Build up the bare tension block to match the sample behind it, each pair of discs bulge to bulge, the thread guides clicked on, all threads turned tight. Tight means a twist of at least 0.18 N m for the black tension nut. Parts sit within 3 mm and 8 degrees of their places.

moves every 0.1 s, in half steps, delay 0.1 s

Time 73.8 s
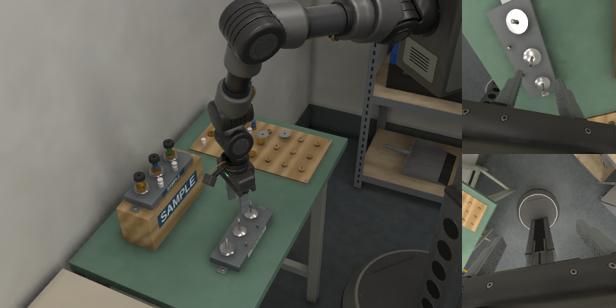C540 R642665627500600500593500537110e696585660 L495757508500600500450500586050e506628493

L542498608
L542500608
L542500613
L542500613
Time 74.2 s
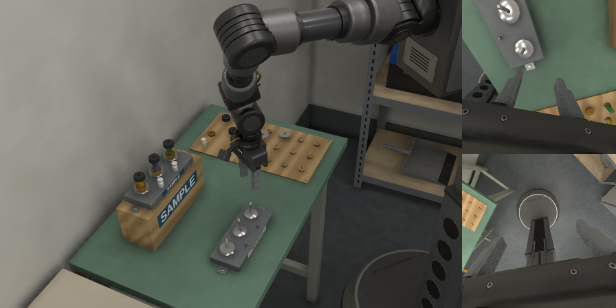C540 R643665627500600500593500537110e696585660 L502757527500600500449500586050e502634497

L541500611500498500500
L542502608
L542500608
L545500609
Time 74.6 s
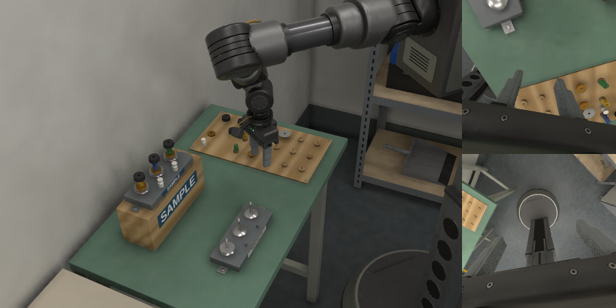C540 R642665627500600500593500537110e696585660 L511757549500600500449500586050e496648507

L542500608
L542502608500498500500
L542504608e495564614
L544508607e499546623
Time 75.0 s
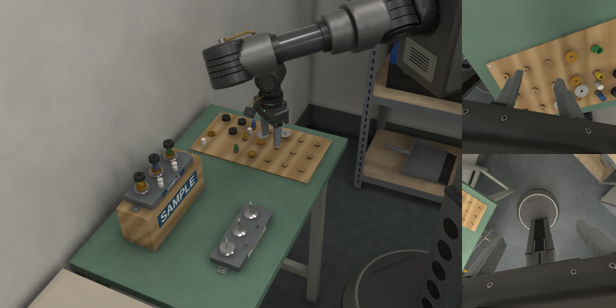C540 R642665627500600500593500537110e696585660 L520757574500600500448500586050e493665525

L542514608e505530632
L539528601e512522624
L536546594e518516617
L527556569e521522585
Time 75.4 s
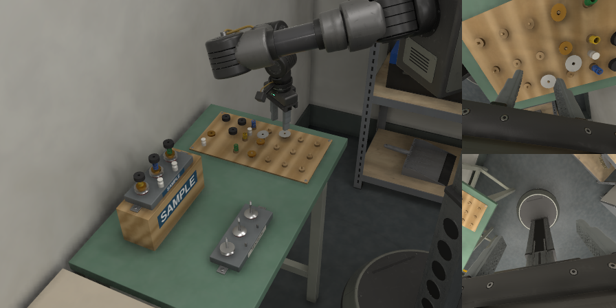C540 R643665627500600500593500537110e696585660 L528761595500600500448500585050e494672550

L516554539e517524547
L506540513
L501518502
hold
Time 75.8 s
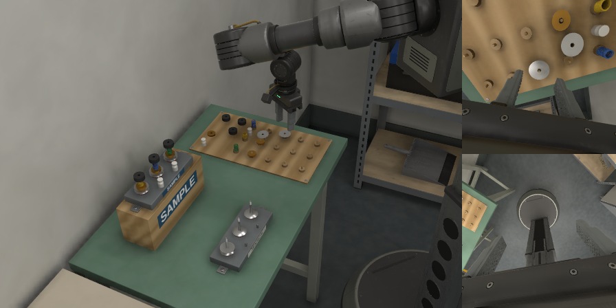C540 R643665628500600500593500537110e696585660 L532770605500600500448500585050e497676563

hold
hold
hold
hold
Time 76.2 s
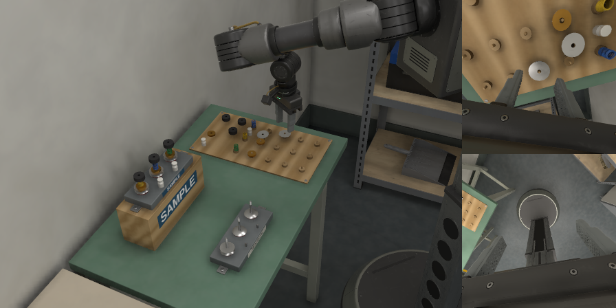C540 R643665627500600500593500537110e696585660 L532771605500600500448500585050e497677562

L499500498500498500500
hold
hold
hold
